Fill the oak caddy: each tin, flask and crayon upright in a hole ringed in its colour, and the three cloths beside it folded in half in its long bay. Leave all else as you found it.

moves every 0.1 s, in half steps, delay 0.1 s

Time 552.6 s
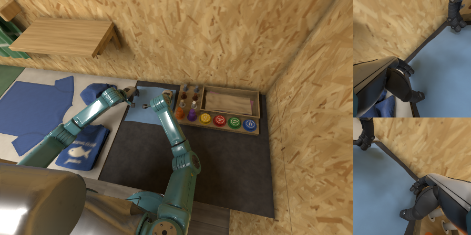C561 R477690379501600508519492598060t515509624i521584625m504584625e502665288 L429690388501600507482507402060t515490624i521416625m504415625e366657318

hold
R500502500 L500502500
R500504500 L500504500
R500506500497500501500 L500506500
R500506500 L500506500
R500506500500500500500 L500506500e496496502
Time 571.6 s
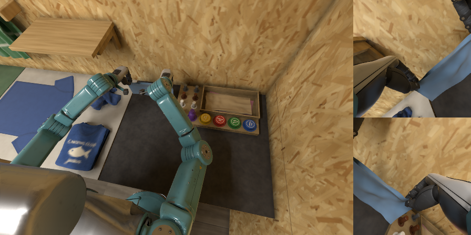C561 R483653386505595531516469594000t514536625i521549625m504547625e512650295 L432653393505595531484531406000t516464625i521450626m505452626e366645324

R514478516506498499500 L511478505506498499500
R515480517506496499500 L512480503506498499500
R514484516506496499500 L512486503504498500500
R514488516506498499500e497500501 L513488506504498500500
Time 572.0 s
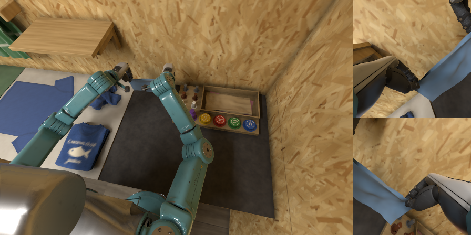C561 R485649389505594534514466593000t514536625i521549625m504547625e513648296 L434649394505594534486534407000t516464625i521450626m505452626e368644324

R516490515504498500500 L515488507506498499500
R515490517504498500500 L516490505506498499500
R517490518506498499500 L517490503504498500500
R519490519506498499500 L518492505504496500500
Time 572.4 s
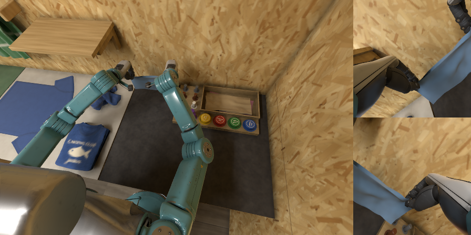C561 R489647394505593537512462592000t514536625i521549625m504547625e513646296 L438647395505593537487538408000t516464625i521450626m505452626e372642325

R520492520 L520492506
R520494520504498500500 L520492506506498499500
R520494520 L522494507506498499500
R522496521503498499500 L522496507503498499500
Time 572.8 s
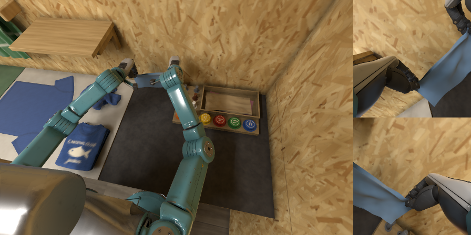C561 R493645398504592540511460591000t514536625i521549625m504547625e514644297 L442645396504591540489541409000t516464625i521450626m505452626e377641325

R524496522504496498500 L525496506503498499500
R522498521 L522498507503498499500
R515500514503498499500 L514500504503498499500
hold
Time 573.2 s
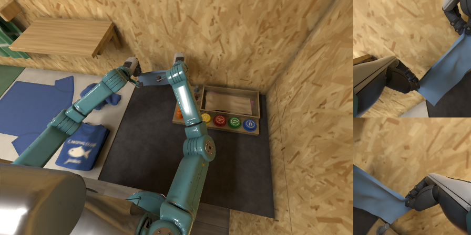C561 R497645402504591542509458590000t514536625i521549625m504547625e514642298 L446645398504591542491542410000t516464625i521450626m505452626e381639325

L500500500
hold
hold
hold
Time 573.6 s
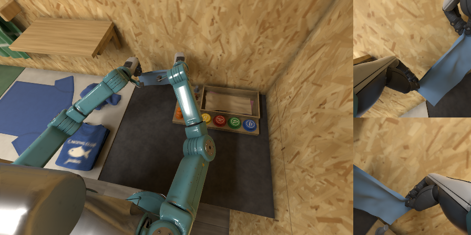C561 R497645402504591542509458590000t514536625i521549625m504547625e514642297 L446645398504591542491542410000t516464625i521450626m505452626e381639325

hold
hold
hold
B501496496
B504486486
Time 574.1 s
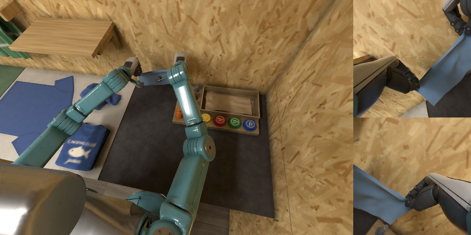C561 R498645402504591542509458590000t514536625i521549625m504547625e514642297 L447645398504591542491542410000t516464625i521450626m505452626e381639325

B508472473
B511459460
B513450452
B514446448
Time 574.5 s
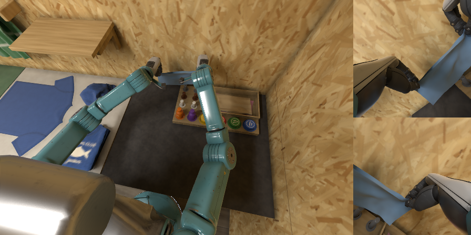C561 R530645395509591541518458589000t514536625i521549625m504547625e532642291 L478645396509591541482542411000t516464625i521450626m505452626e401639329

B513447448
B512452453
B510461463
B507474475
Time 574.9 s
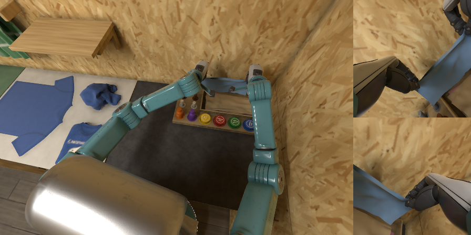C561 R580645377514591540531458585000t514536625i521549625m504547625e566642274 L529645386514591540469542415000t516464625i521450626m505452626e443639332

B503489488
hold
hold
R500500500500502500500
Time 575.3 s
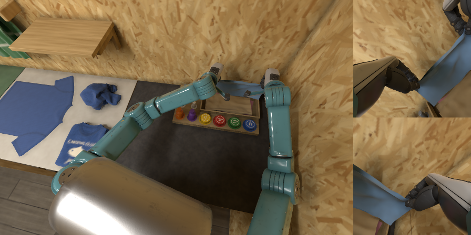C561 R589644373516591539534458584000t514536625i521549625m504547625e576642268 L538644383516591539466542416000t516464625i521450626m505452626e456639331

hold
L501500498
hold
hold
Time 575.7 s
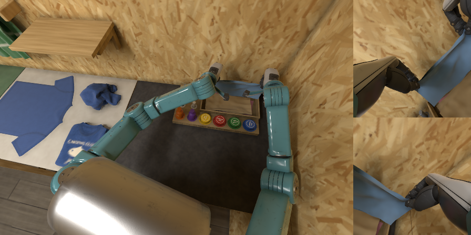C561 R589645373516591539535458584000t514536625i521549625m504547625e575642268 L539645383516591539466542416000t516464625i521450626m505452626e456639331

hold
hold
hold
hold
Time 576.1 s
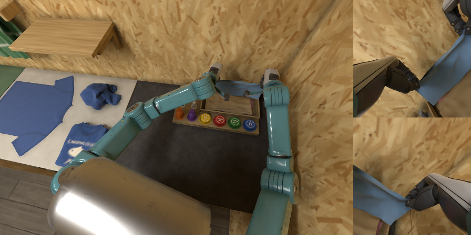C561 R589645373516591539535458584000t514536625i521549625m504547625e575642268 L539645383516591539466542416000t516464625i521450626m505452626e456639331

hold
hold
hold
hold
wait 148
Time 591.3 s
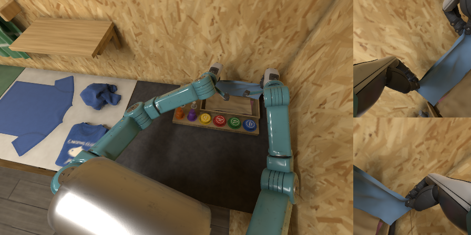C561 R589645373516591539535458584000t514536625i521549625m504547625e576642268 L539645383516591539466542416000t516464625i521450626m505452626e456639331

hold
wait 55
R499500502 L499500502
R500502512 L501502510
R501504522501500498500 L499504521503500499500
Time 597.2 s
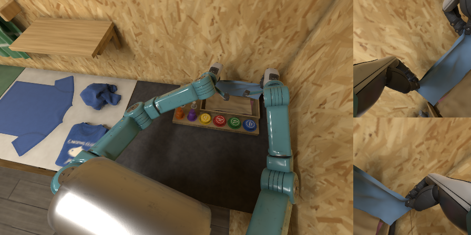C561 R589645373516591539535458584000t514536625i521549625m504547625e575642268 L539645383516591539466542416000t516464625i521450626m505452626e456639331

R500506526503498499500 L499506523
R498508525503498499500 L498510522503500499500
R499508523 L499508521
R499510523503500499500 L499510521503500499500
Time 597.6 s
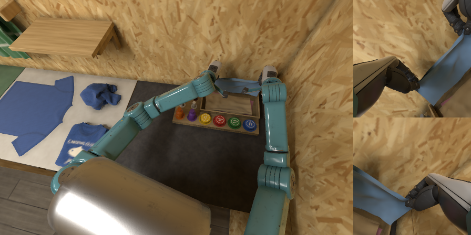C561 R589646378516590540534456583000t514536625i521549625m504547625e573640270 L539646388516590541466544417000t516464625i521450626m505452626e455639331

R501512522504500498500 L500510519
R501512517 L502512515503500499500
R501512517503500499500 L500512514
R503512518503500499500 L500514514501500498500
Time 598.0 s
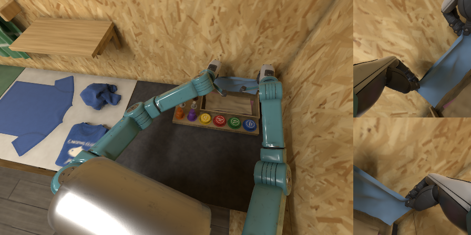C561 R589649383517589542533455583000t514537625i521549625m504547625e569638273 L539649392517589542466545417000t516464625i521450626m505452626e455640331

R503514518504500498500 L500516514501500498500
R501516517 L501518513
R500520514503500499500 L501520510503500499500
R501520513503500499500 L501522510
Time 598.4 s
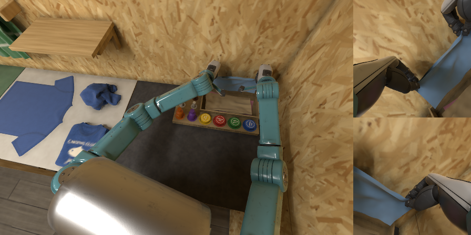C561 R590652387518588544533453582000t514537625i521549625m504547625e567637275 L539652395517589543467546418000t516464625i521450626m505452626e455641331

R502520508 L500522507
R501520506 L500520504
R501520503 L502520501
R500522500500502500500 L500522500500502500500
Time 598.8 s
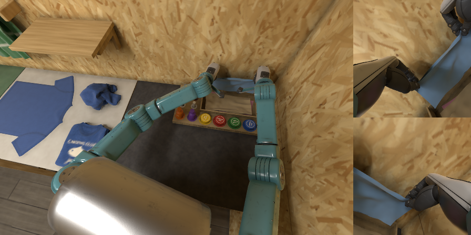C561 R590657388518588544533452581000t514537625i521549625m504547625e565638276 L539657396517588544467547418000t516464625i521450626m505452626e455643330

R499520497 L499524497497502501500
R497520493497502501500 L498522496497502501500
R497518489496502502500 L498518492497502501500
R498518485496502502500 L497516486496502502500
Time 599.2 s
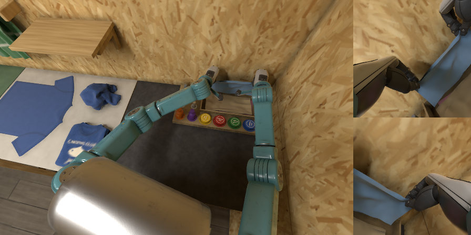C561 R589661387518588543534453582000t514537625i521549625m504547625e565641275 L539662395518589542466545418000t516464625i521450626m505452626e454645329

R498516480496500502500 L497516482496500502500
R498516477494500501500 L496516481496500502500
R496518476494500501500 L496518481494500501500
R495520478493500503500 L496520481493500503500e492506502
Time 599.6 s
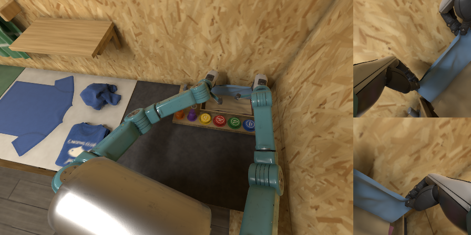C561 R589665382517590540535457583000t514537625i521549625m504547625e568646272 L538665391517591539465542417000t516464625i521450626m505452626e453648329

R495522478493502503500 L497522479493502503500e492506502
R496524476493502503500 L496522481493502503500
R496524476493502503500 L495524478493502503500
R496526476492504505500 L495526478493502503500
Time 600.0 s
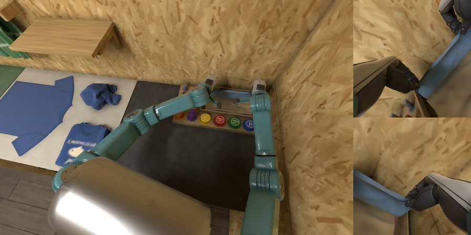C561 R588670377516592535537461584000t514537625i521549625m504547625e569650268 L537670386515593534463538415000t516464625i521450626m505452626e451650329

R497524479493504503500 L497526479494504501500
R497524479493502503500 L497522482496504502500
R496522481493502503500 L496520483495502504500
R497520482493504503500 L496520483493502503500
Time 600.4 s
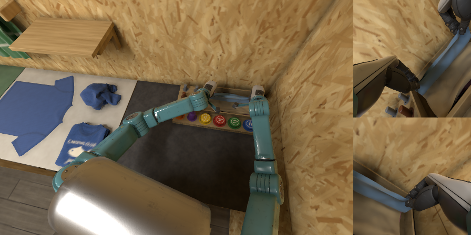C561 R587675373514594531540466585000t514537625i521549625m504547625e570654266 L536675382514594531460534415000t516464625i521450626m505452626e450653328

R496518483493504503500 L496520483494502501500
R496520483493502503500 L496518483496502502500
R496520483494502501500 L498518485495502504500
R496518483496502502500 L498518485493504503500
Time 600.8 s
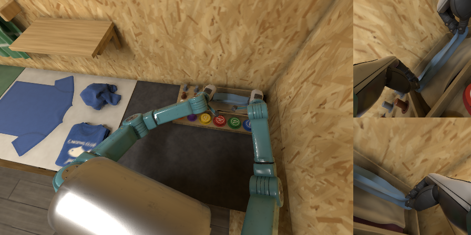C561 R586679369513596526542471586000t514537625i521549625m504547625e570656264 L536679378513595527458530414000t516464625i521450626m505453626e449655327

R498518485495504504500 L497518486494504501500
R498518485493504503500 L497516486496502502500
R497516486494504501500 L497516486495502504500
R497516486496504502500e505504492 L497516486493502503500
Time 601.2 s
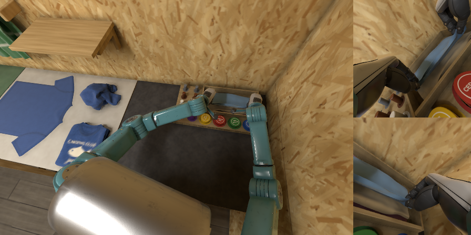C561 R585683365512597522545475586000t514537625i521549625m504547625e570658262 L535683375511597523456526414000t516464625i521450626m505453626e448657326

R499516487496502502500 L499516487494502501500
R499514487496502502500 L499514490496502502500
L500508493
hold
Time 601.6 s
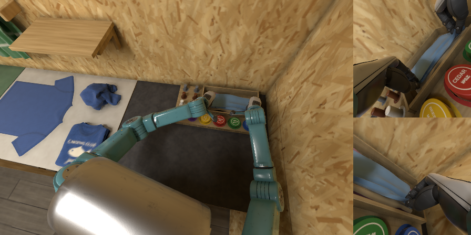C561 R585685363511597520547477585000t514537625i521549625m504547625e571659261 L535686373510597520455523414000t516464625i521450626m505453626e448658326

R500500500
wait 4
R499500502 L497500501
hold
hold
hold
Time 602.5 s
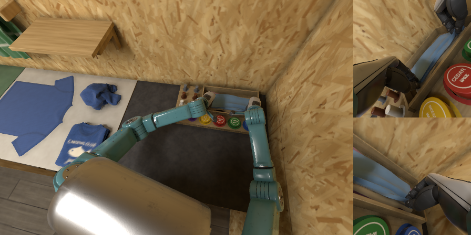C561 R585685363511597520547477585000t514537625i521549625m504547625e571659261 L534686373510597520455523414000t516464625i521450626m505453626e448658326

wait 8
Rt504527488i497482491m501492495 L499502502t502471488i498517492m500508495
R501502503497500501500t503515494i499496498m501501498 L499504502497500501500t501483494i500505497m500499498
Rt501500499i499509500m500514501 Lt499500498i500492500m500487500
R501500503497500501500t501493500i500515500m500512500 L501502503497500501500t498507499i499487500m500481502
Rt501490501i499514500m501514500 Lt498510500i499485500m501483501
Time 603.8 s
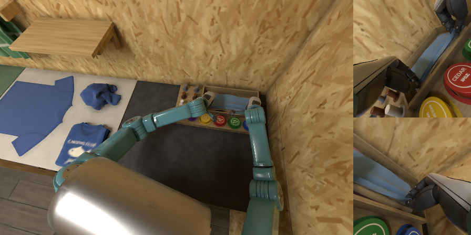C561 R585686363510598519547478586000t514538624i521551625m504552625e570659262 L534686373510598519455522414000t517462624i522447626m504450624e448658326

R501500503499500502500i500510500m501508500 L502500504499500502500i499491500m501491500
R500502504t500497500i500503500m501504500 L502498504499500502500t500503501i500498500m500498500
R501500506499500502500 L502498504497500501500
R501500506497500501500i500499500 L500500504
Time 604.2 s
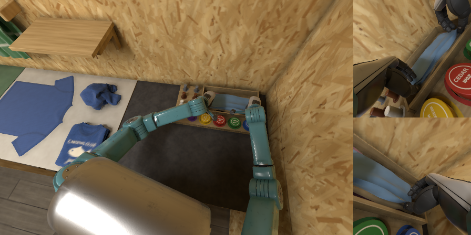C561 R585686364510598518547480586021t515529625i521565625m505565625e570657263 L535686374509598518455520413022t515471625i521435626m504434625e449657326

L500500504m500501500
R499498502 L501498503
R500496500 L500496500
R500492500 L500494500
